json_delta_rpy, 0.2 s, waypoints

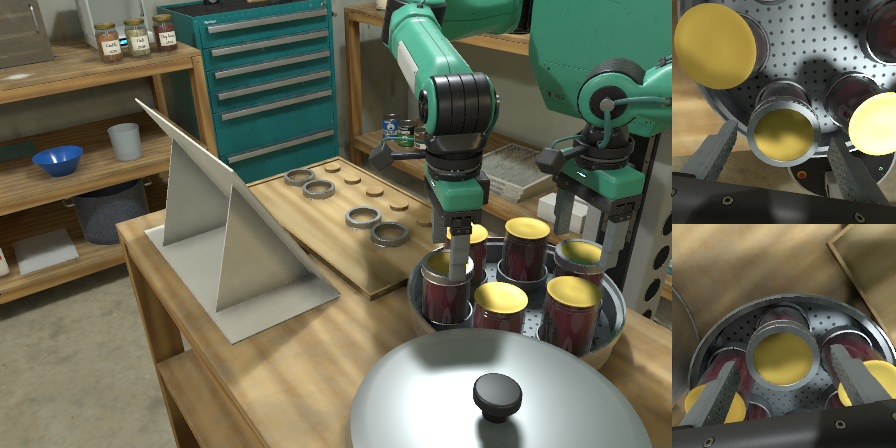R 662 155 909, 0 -1 -100, -48 -88 1, 84. L 498 251 909, 0 0 -100, -27 -96 0, 84. Base. Camera 1136 624 1326, -47 -74 -49, -83 56 -5

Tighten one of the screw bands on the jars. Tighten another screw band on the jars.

{"right": {"position": {"x": -0.1, "y": 1.0, "z": -0.2}, "rotation": {"roll": -0.1, "pitch": 0.1, "yaw": -0.5}, "grip": 0.49}, "left": {"position": {"x": -1.0, "y": 0.1, "z": -0.1}, "rotation": {"roll": -0.1, "pitch": 0.1, "yaw": -0.5}, "grip": 0.48}}
